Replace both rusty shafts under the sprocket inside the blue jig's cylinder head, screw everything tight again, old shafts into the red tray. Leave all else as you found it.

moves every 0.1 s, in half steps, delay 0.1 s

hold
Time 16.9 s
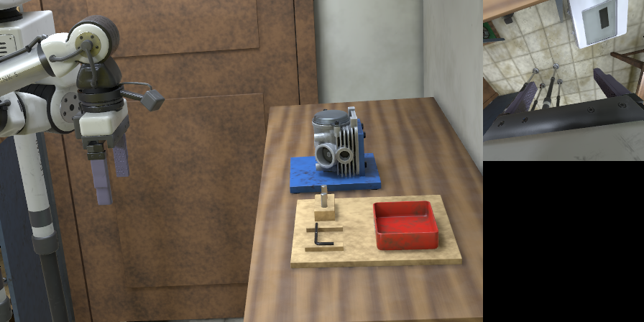C518 R438604548500600500491500400110e356576564

Re505514495
Re513532488
Re516548485
Re513540488
hold
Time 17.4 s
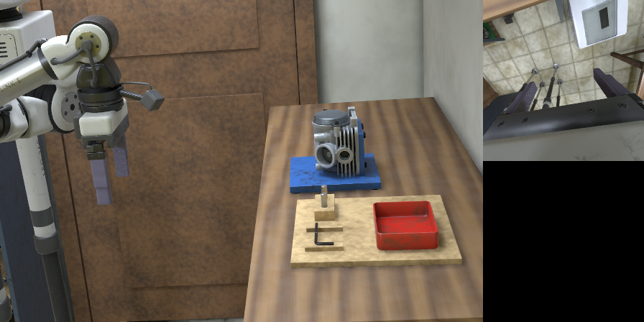C518 R438604548500600500491500400110e358584561

hold
hold
B504502500
B515506500
B530512500
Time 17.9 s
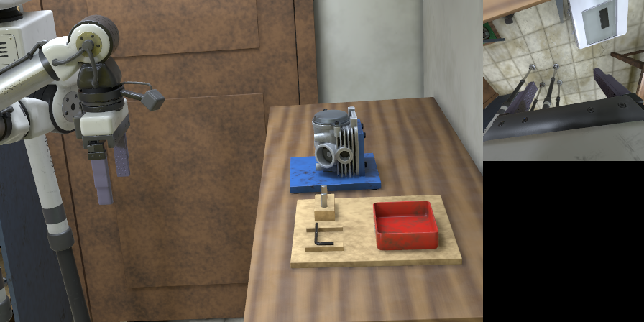C518 R439604548500600500491500400110e359584561

B542517500
B550521500
B552522500
B549520500
B541517500
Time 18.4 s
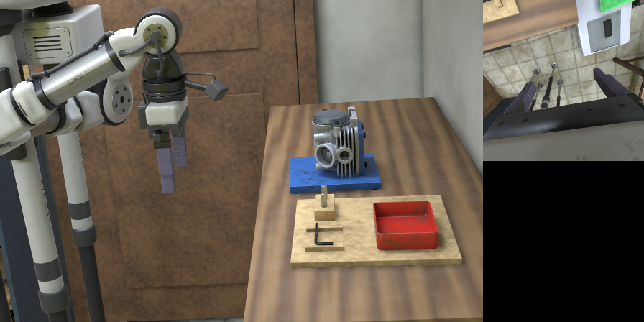C518 R467604557500600500491500400110e387584570

B530512500
B516506500
hold
hold
hold
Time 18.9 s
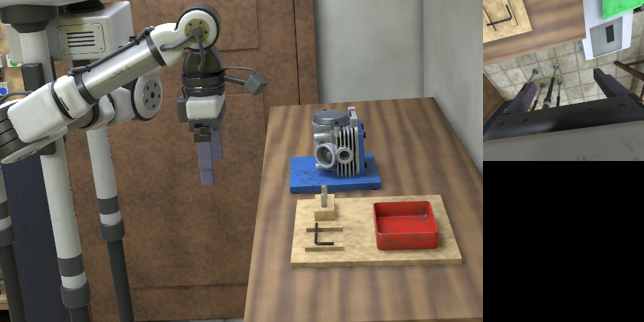C518 R476604560500600500491500400110e396584573

hold
hold
hold
hold
hold
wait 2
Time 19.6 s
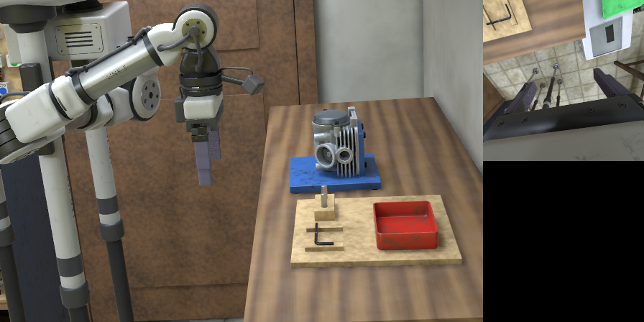C518 R476604560500600500491500400110e396584573

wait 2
R505500505499490496497e493490505
R512500511498476491500e483476511
R522512523496464489500e486484509
R533528536495454485497e489506506
R546544545494448482500e494524501
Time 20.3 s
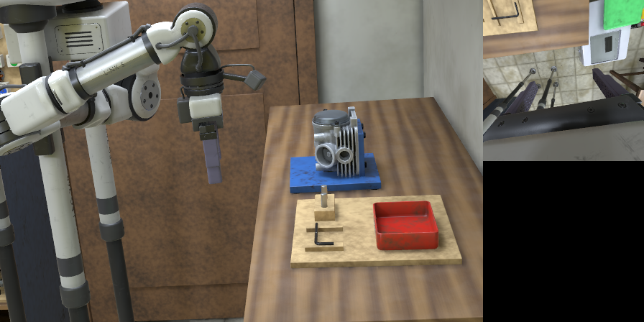C518 R478605562505600499507499400107e394581574

R550552552492444482497e498532498
R553558557489444483500e501530496
R555562559487446483497e510538494
R557566559485446482500
R557568557483446482497e518560492
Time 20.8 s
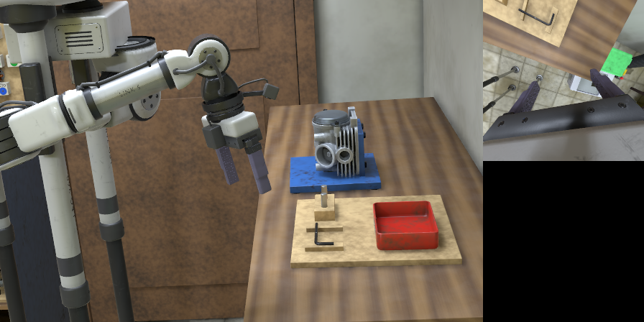C518 R492619576522598497554485417099e394589573

R557568557481446482500e518554494
R555568557481448484497
R556568555479448483500
R553564550477450483497
R541552538479458485500
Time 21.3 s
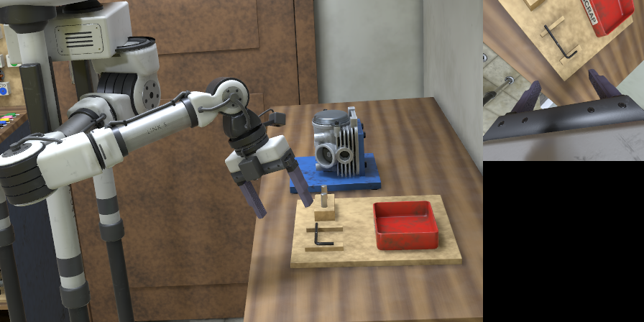C518 R508638592539592496583463458093e400604571

R529538525482468490497
R519524514487478493500
R511514506493486496497
R505508503497492497500
R504504501498496498497
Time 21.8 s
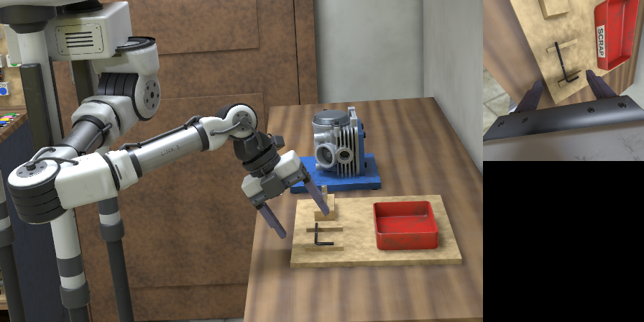C518 R515648598549587495587451489084e403611571

hold
R500502498500500500497
hold
R500500500500500500497
hold
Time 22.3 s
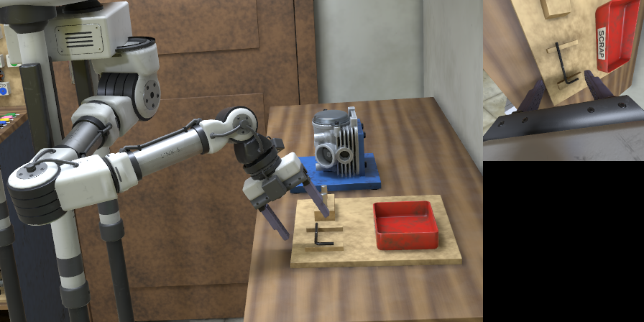C518 R516648598549587495586450490075e403611571

R500500500500500500497
hold
R500500500500500500497
hold
R500500500500500500497
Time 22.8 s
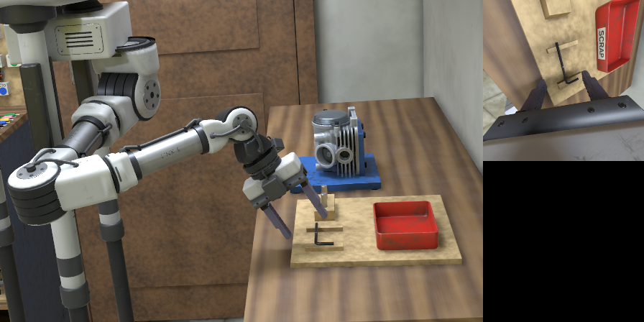C518 R516648598549587495586450490069e403611571

hold
R500500500500500500497
hold
R500500500500500500497
hold
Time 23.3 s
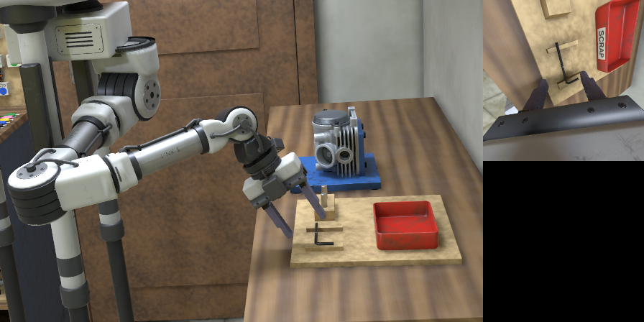C518 R516648598550587495586450490060e403611571

R500500500500500500497
R508512500
R517528498498500500497
R521534496e519508496
R517528498500500500497e515506497
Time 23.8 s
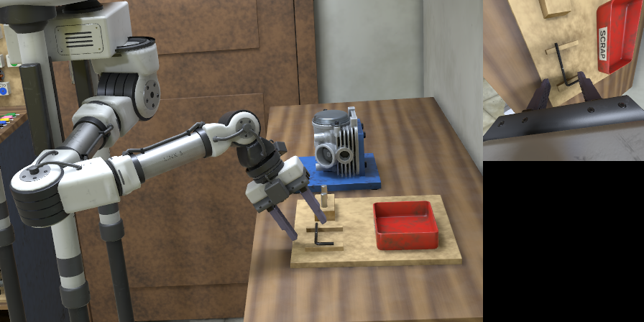C518 R518652598550587495586450491054e406613571

R509522498
R504520499500502502497
hold
R508518500500500498497
hold
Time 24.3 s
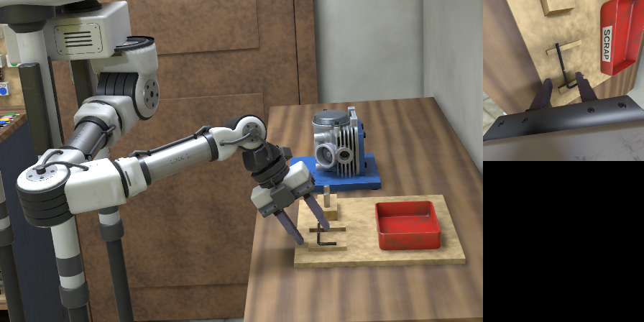C518 R519653598548587494587451491046e407612570

R504516499500502498497
hold
R502514498500502500497
hold
R502512498500500500497
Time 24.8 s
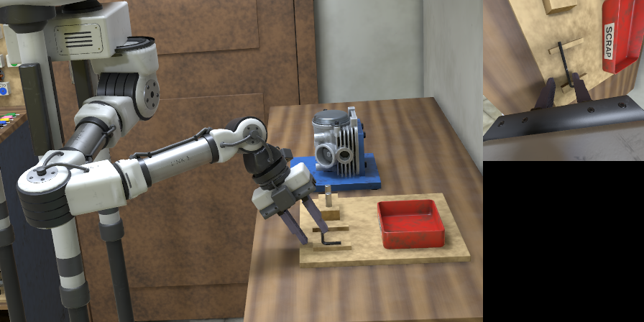C518 R519654598549587494586451491034e407612570

hold
R502510498500502498497
hold
R502510500500500500497
hold
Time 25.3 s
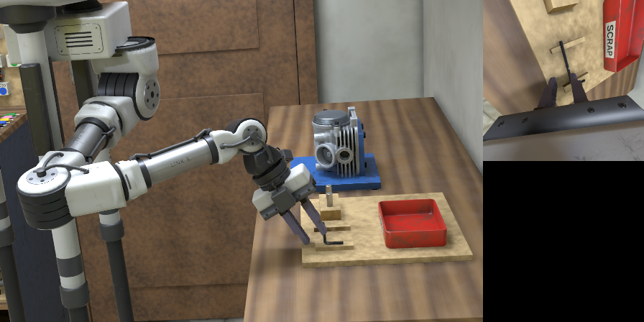C518 R520654598550587494586450491027e407613571

R504508499500500500497
hold
R504506499500500498497
hold
R502504500500500500497
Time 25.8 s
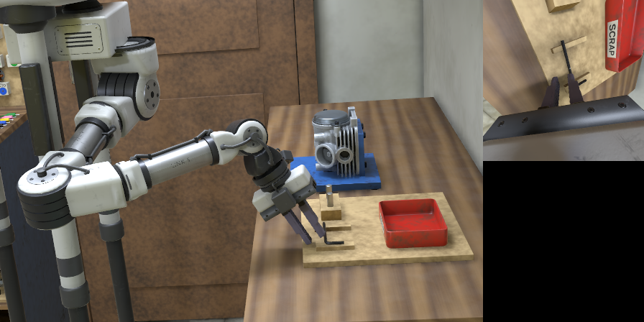C518 R519655597549587495586450491018e407613571

hold
R502502500500500500497
hold
R502502500500500498497
hold
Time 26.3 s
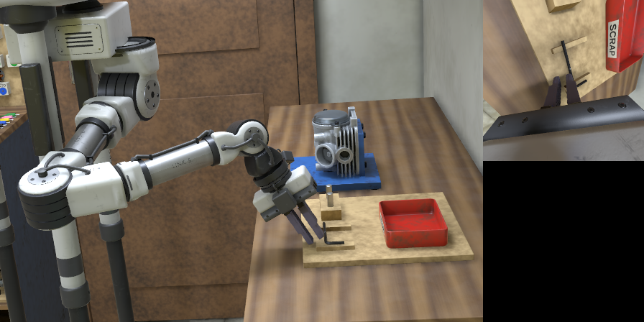C518 R520655598549587495587451491012e407613571

R500500500498500500497
hold
R500500500500500500500
hold
hold
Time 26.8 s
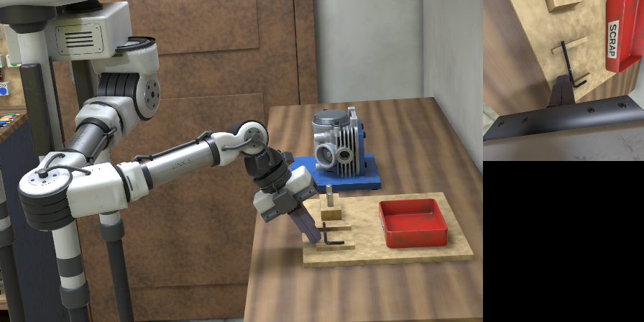C518 R520655598549587494586450491000e407613571

R494482501500500500511
R487466501500498500500
R496468501500494500500
R508478500500492500500
R513488499500494500500
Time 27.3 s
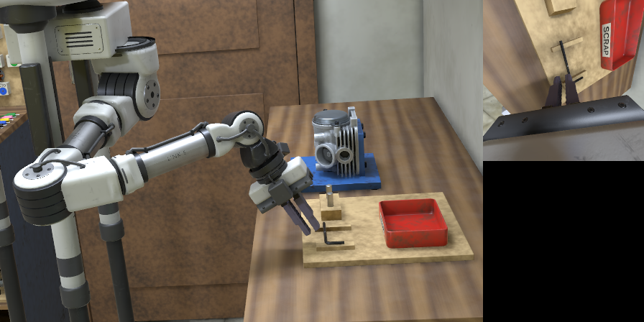C518 R519650598550587495586450492011e406611570

R508494500500496500500
R504496499
hold
hold
hold
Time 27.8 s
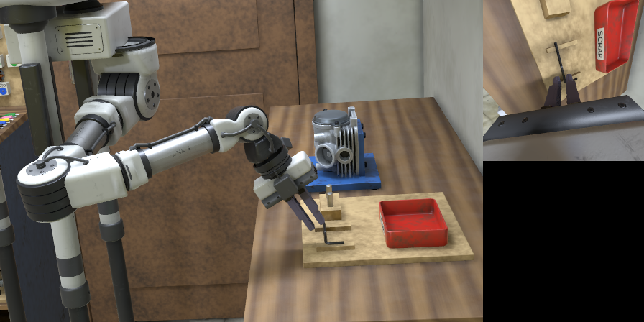C518 R521648597550587497587450495011e408609570

hold
R508518500
R516536499
R519536498
R516526499500500498500
R508514500
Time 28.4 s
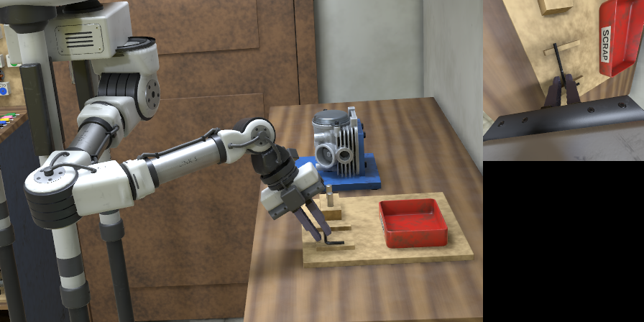C518 R524654597550587497587450495011e410612570

hold
hold
R500502500500502500497
hold
hold
hold
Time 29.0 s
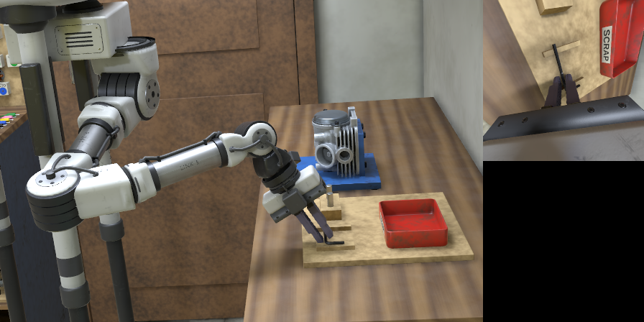C518 R524655597550586497586449495006e411614570

R500502500500500500497
hold
hold
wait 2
R500500500500500502508
hold
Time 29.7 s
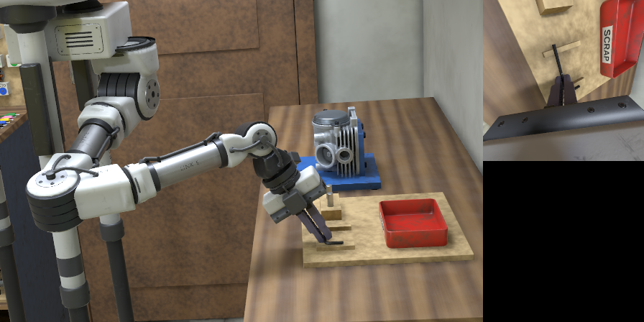C518 R524655597550586497586449495005e411614570

hold
hold
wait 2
R502478502503500503500
R502452511508502510500
R505430532513504523500
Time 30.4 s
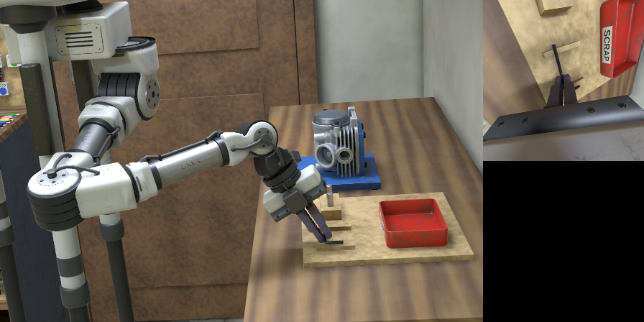C518 R524652598548588498587452493005e414610568

R510420557519508535500e601422471
R515418581522510542500e631416481
R518424598523510544500e642426496
R520434607523510546500
R523442611522512548500
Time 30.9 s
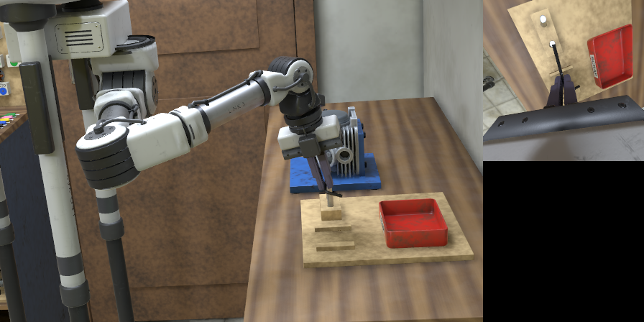C518 R528632617516598513597487480005e448591565

R524446614520512547500e637450538
R524452618518510547500e629460548
R524454618518510549500e624472560
R524458618518510551500e618486569
R525462620515510552500e612498578
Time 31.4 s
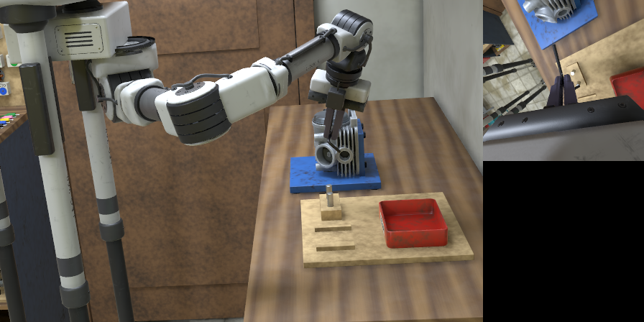C518 R534619645478593529591530472005e477582576

R525466620515510552500e608510587
R526472616515510554500e597520591
R524480606513510554500e583524590
R517490583510506547500e560526574
R510498557508504537500
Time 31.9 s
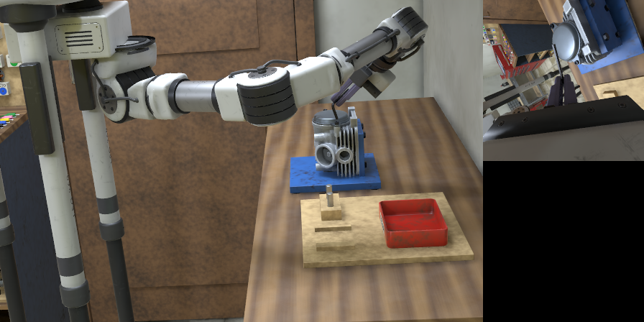C518 R542610679438564545558576472005e507586603

R507502532505504526500
R503506515502502517500
R501506506502502509500
R499504504501502504500
R500502502
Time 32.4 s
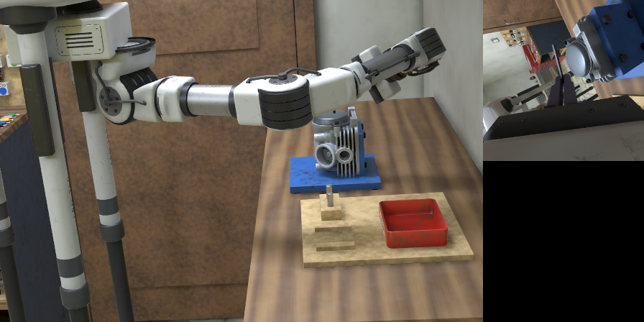C518 R543611685428550549542587474005e511591608

hold
hold
hold
hold
R502510498500502500490
R507518497500506500500
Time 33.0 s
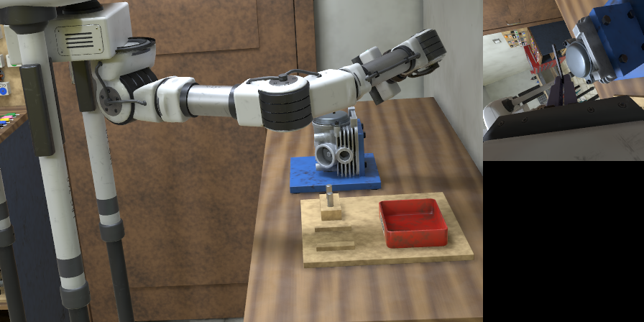C518 R543611685428549549542587474005e511591608

R507520497502506500500
R505516497500506498500
R504510499
R502506500
R500506500
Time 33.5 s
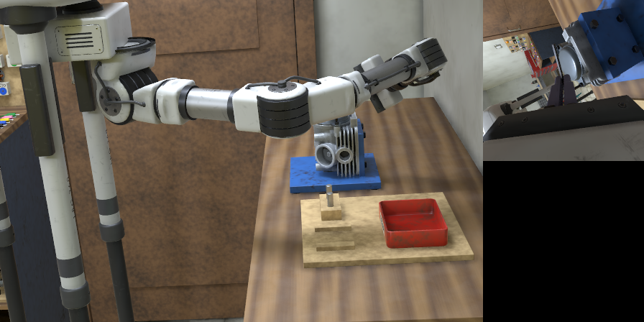C518 R545615685431550552541587472004e510594607

R500506500
R500504500
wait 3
R500502500
hold
R500502500
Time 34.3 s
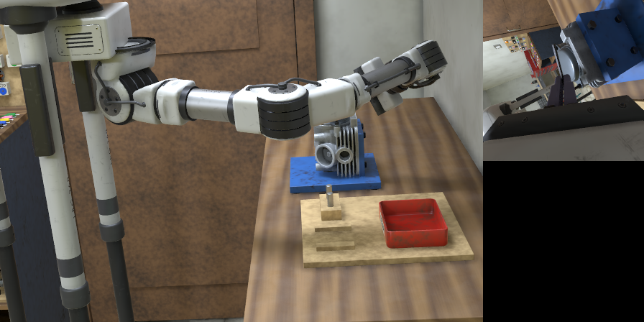C518 R545616685431550552541587472004e510594607

hold
hold
hold
hold
hold
R500502500500500500514
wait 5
R502502502492500498500e505480505
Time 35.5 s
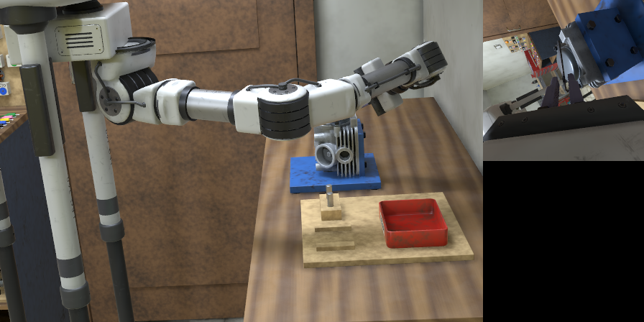C518 R545617685431549552541587472018e510594607

R507504508476500497500
R510504512468498489500
R509504514470498477500
R510504512474496468500
R512504513475496464500
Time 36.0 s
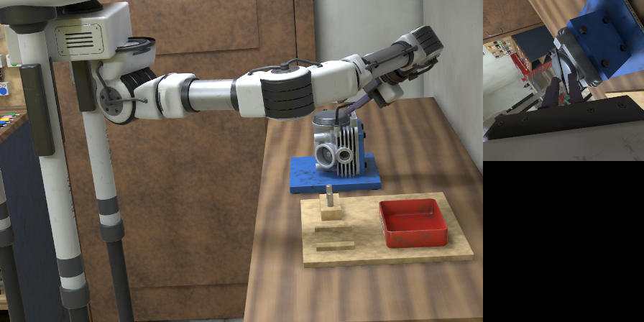C518 R547618687437567539551573455018e512583612

R511504517474496462500e497440512
R511504517472496461500e497436516
R511504515472496461500e498442520
R514506513472496461500e495444521
R514506513473496463500e495446523
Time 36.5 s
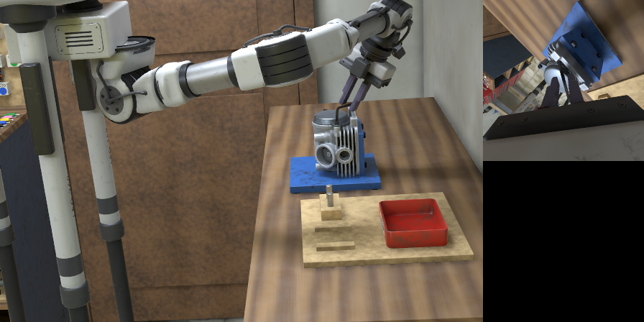C518 R550619691465592515573537443018e511567616

R512504513475496466500
R510504510478496469500
R508502510481496473500e502490517
R507500508487498483500e506508510
R503500503495500493500
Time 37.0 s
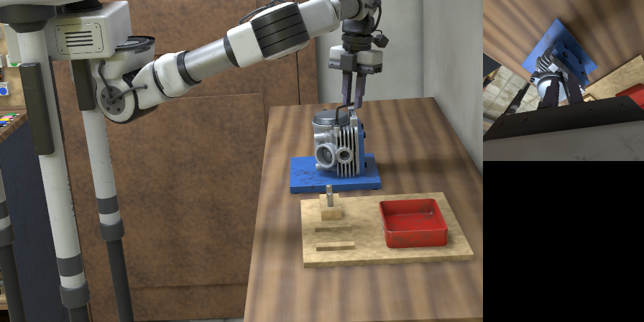C518 R553620694490599495581505441018e511560621

hold
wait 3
R500500500500500500482
hold
hold
hold
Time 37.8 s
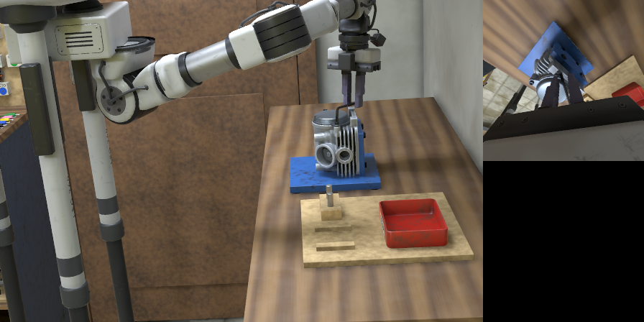C518 R553620694493600493581501441018e512561621

hold
hold
R498500502500498500500
R491498504505486497500
R484494509508474493500
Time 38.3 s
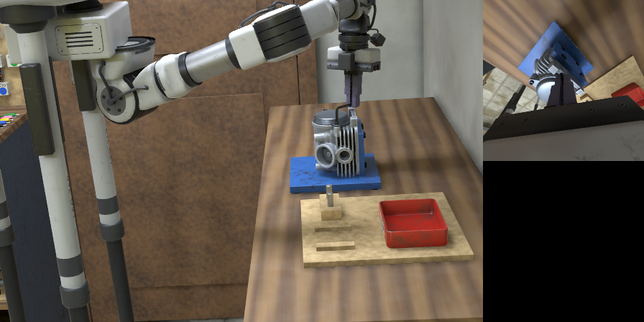C518 R552620695495600493584501445004e511561621

R481496510507470495500
R477498509504466501500
R473502511500462502500e502504500
R471504510499460504500e502502502
R469504510499460504500
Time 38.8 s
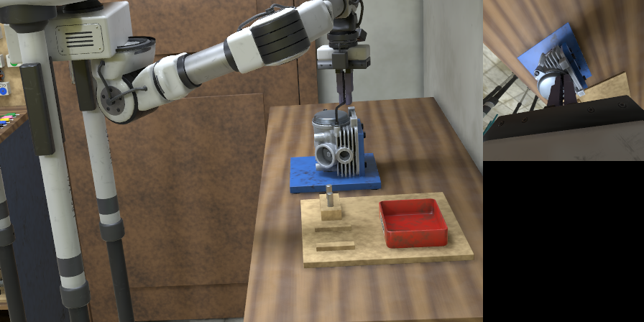C518 R548619696500600496595499470004e510562618

R470504508499462504500
R472504506499462504500
R474504505499466504500
R487508503493482503500
R497510503489496502500
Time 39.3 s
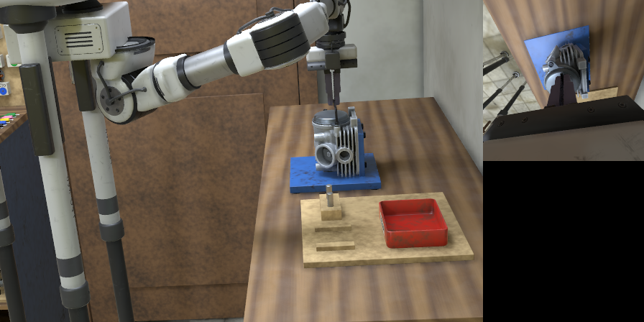C518 R542619698500600495600500497004e511563617

R502508502494502501500
hold
hold
R502502502502500500510
R502502502500500500507
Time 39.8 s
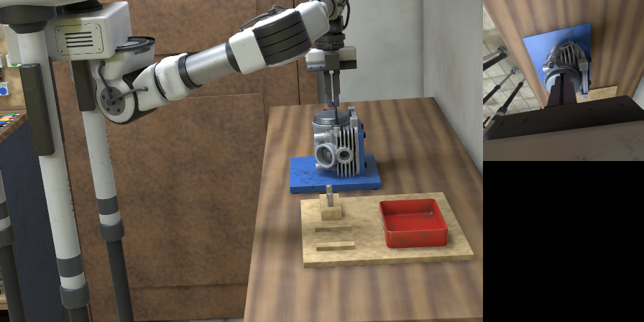C518 R542620698499600490600500496004e512563620

hold
hold
hold
R500500500
R499500496e495494493
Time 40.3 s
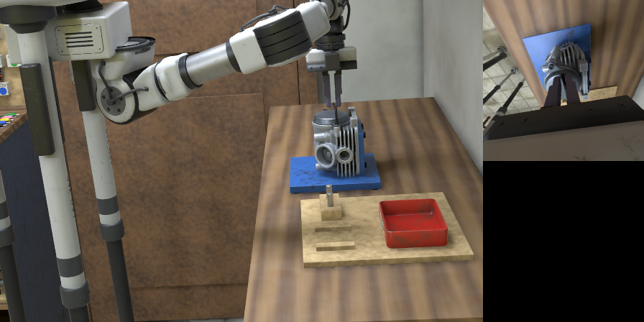C518 R542620698499599490600500496011e512563620

R499498477502502500500e488492481
R499496457500504500500
R499500440
R498504432
R498506436e470502449
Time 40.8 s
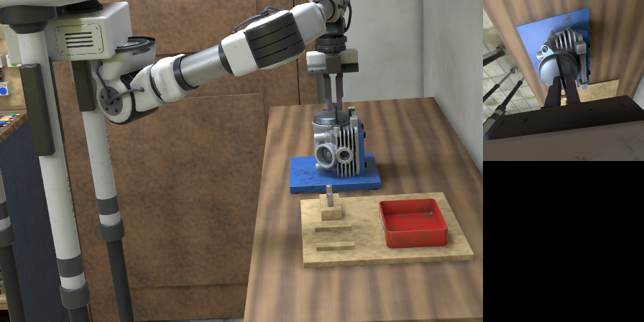C518 R542620688499600490600500495011e508562613

R497506448e474500460
R499504469
hold
hold
hold
